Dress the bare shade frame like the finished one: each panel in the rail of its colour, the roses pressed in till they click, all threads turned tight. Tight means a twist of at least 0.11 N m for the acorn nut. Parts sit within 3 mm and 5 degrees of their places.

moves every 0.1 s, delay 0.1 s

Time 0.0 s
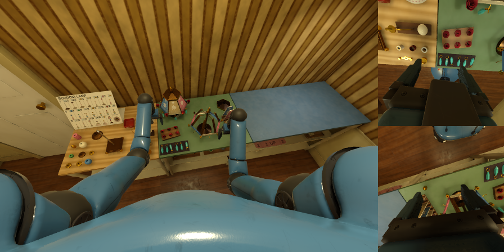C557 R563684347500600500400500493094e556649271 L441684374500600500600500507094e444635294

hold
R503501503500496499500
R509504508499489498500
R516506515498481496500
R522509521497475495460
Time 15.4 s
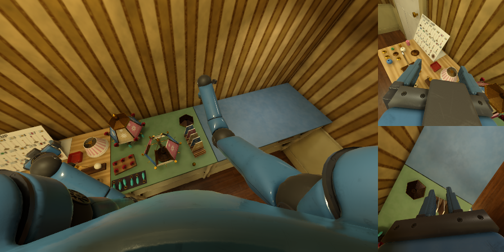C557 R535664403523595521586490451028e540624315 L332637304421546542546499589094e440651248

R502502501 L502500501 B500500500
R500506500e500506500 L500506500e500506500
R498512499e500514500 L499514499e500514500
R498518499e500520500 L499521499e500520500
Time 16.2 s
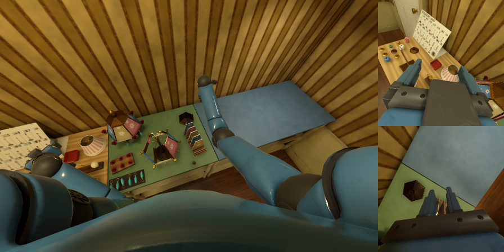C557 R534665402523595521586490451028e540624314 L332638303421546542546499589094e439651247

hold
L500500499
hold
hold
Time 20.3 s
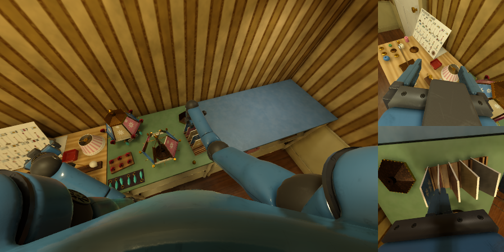C557 R505699377500600500543500409003e534632302 L332637304421545542546499589094e439651247

hold
hold
R501490500
R500480500
R496473499500503501500
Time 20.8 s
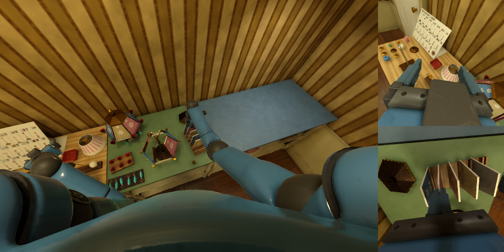C557 R506698377500600500543500410003e534632302 L332637303421546542546499589094e439651247

R489470499499509502500
R479471499497517502500
R469473499496524502500
R464476501495528503500
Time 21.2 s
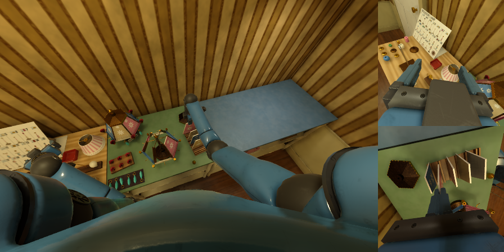C557 R500686376498600498529499404003e532631304 L332637304421545542546499589094e439651247

R463478504495529504500
R464479506495528504500
R464479507495528505500
R463478507496529505500
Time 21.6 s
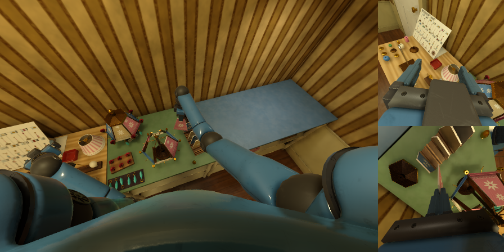C557 R485676378491599493487492401003e525622310 L332637303421546542546499589094e439651247

R463477505496529504500
R463478502495528503500
R464478500496529502500
R465478499497529502500
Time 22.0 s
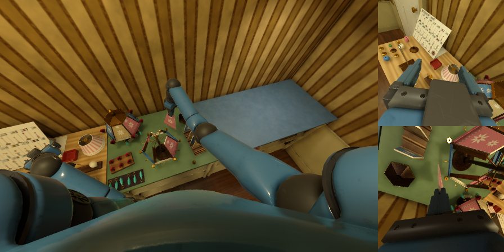C557 R468666380482598492448484416003e518613315 L332637303421545542546499589094e439651247

R466478500498529503500
R466478500500529504500
R467480497502529504500
R467486489501529504500
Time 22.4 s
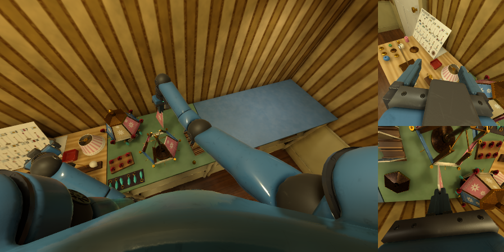C557 R453657380476597498418479447003e511608314 L332637303421546542546499589094e439651247

R468494478499528503500
R471503466497524502500
R476509458495521500500
R482515454494518499500
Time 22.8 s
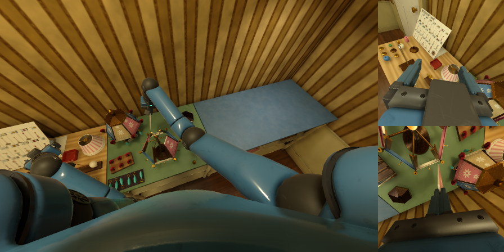C557 R439653371473596508404475485003e506613306 L332637303421546542546499589094e439651247

R486518454494516498500
R490521457494514498500
R494522462495511498500
R497521473496507498500
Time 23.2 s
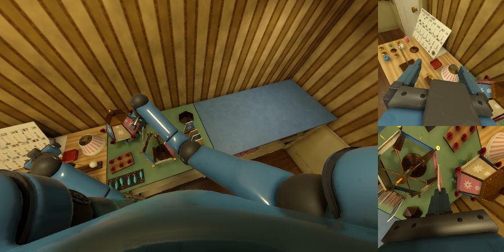C557 R432661351478597506403477511003e504621295 L332637304421546542546499589094e439651247

R498516484497504499500
R500509494
hold
R500500500
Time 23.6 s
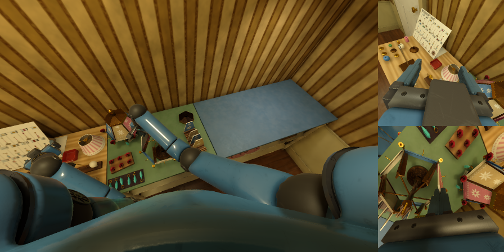C557 R431668343480598504404480520003e504625291 L332637304421546542546499589094e439651247

hold
hold
hold
R501500500
R501503501
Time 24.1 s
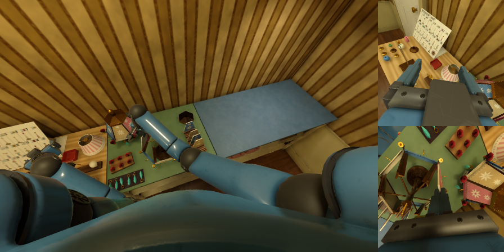C557 R431668343480598504404479519003e504625291 L332637304421546542546499589094e439651247

R501505501
R501505501501500500500
R501505501
R501505500
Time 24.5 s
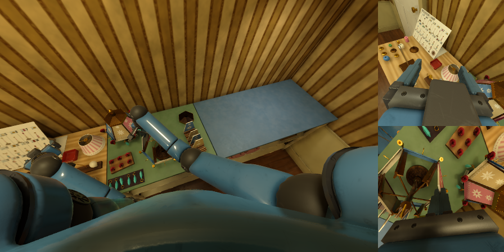C557 R432671343480598504404479519003e505625290 L332637303421546542546499589094e439651247

R501505500500500501500
R501505500
R501505500500500501500
R502505500500500501500
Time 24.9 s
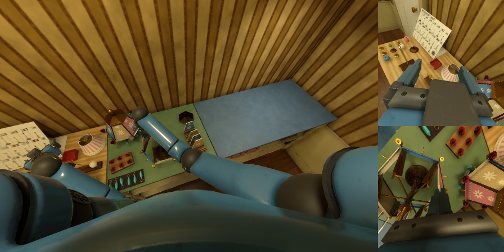C557 R432673343479598504404478519003e505626290 L332637304421546542546499589094e439651247

R502505500
hold
hold
hold
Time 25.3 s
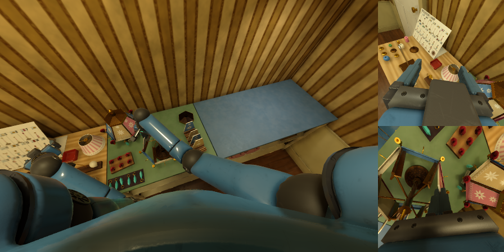C557 R432675343478597504404478519003e506627290 L332637303421546542546499589094e439651247

R500500500500500500510
hold
hold
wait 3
R502500499
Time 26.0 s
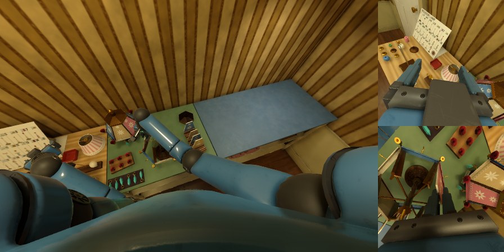C557 R432675343478597504404478519013e506627290 L332637304421546542546499589094e439651247

R506500498
R509500498
R510499498
R508499499
